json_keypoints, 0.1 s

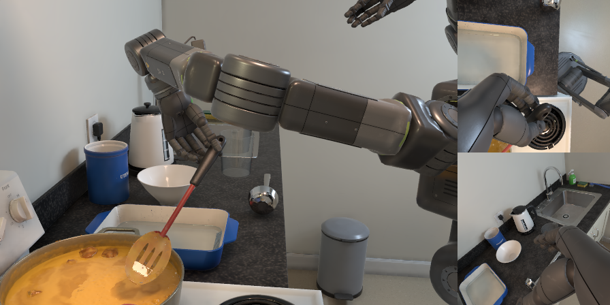R 339 -29 538, 21 74 -64, 95 -32 -6, 96, tips 15 -12 123, 21 106 124, 4 106 125, -13 107 122, -28 104 102. L 345 414 283, -81 -18 -56, -59 34 73, 9, tips 16 -34 124, 22 -57 125, 3 -58 125, -12 -56 121, -27 -53 109. Camera -335 954 548, 73 -62 -30, -64 -77 2
{"right": {"points": [314.8, -117.8, 615.4, 284.6, -10.7, 542.1, 394.3, -47.7, 534.6], "thumb": [14.9, -12.0, 123.1], "index": [21.1, 105.6, 124.2], "middle": [3.9, 106.3, 125.3], "ring": [-12.5, 106.7, 121.6], "little": [-28.2, 104.3, 102.2]}, "left": {"points": [442.1, 434.6, 350.7, 336.8, 418.4, 293.5, 353.7, 408.7, 272.4], "thumb": [15.6, -34.2, 124.2], "index": [22.3, -57.5, 124.9], "middle": [3.0, -58.3, 125.2], "ring": [-12.3, -56.2, 120.7], "little": [-27.1, -53.2, 108.7]}}

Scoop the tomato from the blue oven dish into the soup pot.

{"right": {"points": [314.6, -118.1, 615.3, 284.5, -10.9, 542.1, 394.2, -47.9, 534.6]}, "left": {"points": [457.6, 402.8, 331.0, 352.7, 383.8, 275.1, 363.9, 378.0, 259.5], "thumb": [13.0, -63.5, 111.1], "index": [20.1, -40.8, 117.4], "middle": [4.3, -46.9, 119.2], "ring": [-11.5, -50.2, 118.1]}}
